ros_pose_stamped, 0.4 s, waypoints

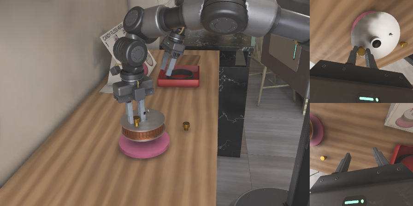R 526 -166 150, 34 7 -94, 20 -98 0, 66. L 653 170 126, 0 0 -100, -91 -42 0, 24. Base. Camera 629 941 562, -4 -89 -45, -100 7 -5
right_pose: {position: {x: 0.5265, y: -0.1657, z: 0.1495}, orientation: {x: -0.980, y: -0.100, z: -0.174, w: 0.018}}
right_gripper: {position: 0.0662}
left_pose: {position: {x: 0.6534, y: 0.1696, z: 0.1257}, orientation: {x: -0.843, y: 0.538, z: 0.000, w: 0.001}}
left_gripper: {position: 0.0242}
base: {forward: 0.0000, left: 0.0000, turn_left: 0.000}

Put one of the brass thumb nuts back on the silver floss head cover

right_pose: {position: {x: 0.5267, y: -0.1656, z: 0.1493}, orientation: {x: -0.980, y: -0.100, z: -0.174, w: 0.018}}
left_pose: {position: {x: 0.6534, y: 0.1695, z: 0.1245}, orientation: {x: -0.506, y: 0.863, z: -0.001, w: 0.001}}
left_gripper: {position: 0.0005}
base: {forward: 0.0002, left: 0.0000, turn_left: 0.000}
